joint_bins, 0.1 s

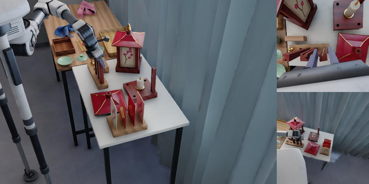R joints -42 98 88 141 103 84 -87, 584 -164 160, 33 -8 -94, -22 -98 0, 33. Torso joints 627. Camera -260 -1274 1090, 55 54 -63, 71 -71 1

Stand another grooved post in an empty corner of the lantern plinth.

128 128 128 128 128 128 128 0 128
